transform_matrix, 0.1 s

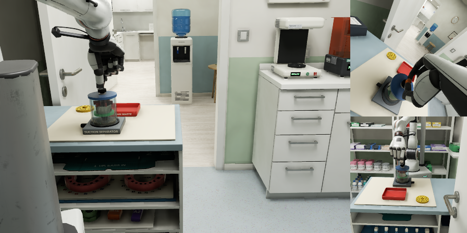R 534 -216 162, 8 -2 -100, 96 -27 9, 2, tips 24 50 154, 26 83 157, 9 64 89, -14 60 80, -31 59 72. Base. Camera -517 -143 397, 90 -29 -32, -31 -95 -1
matrix: 0.267 0.960 0.084 0.534 0.964 -0.267 -0.016 -0.216 0.007 0.085 -0.996 0.162; gripper: 0.002; thumb: 0.024 0.050 0.154; index: 0.026 0.083 0.157; middle: 0.009 0.064 0.089; ring: -0.014 0.060 0.080; little: -0.031 0.059 0.072
base: 0.000 0.000 0.000

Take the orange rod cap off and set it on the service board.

matrix: 0.267 0.960 0.084 0.535 0.964 -0.267 -0.016 -0.216 0.007 0.085 -0.996 0.177; gripper: 0.000; thumb: 0.026 0.064 0.148; index: 0.028 0.068 0.149; middle: 0.009 0.064 0.088; ring: -0.015 0.060 0.079
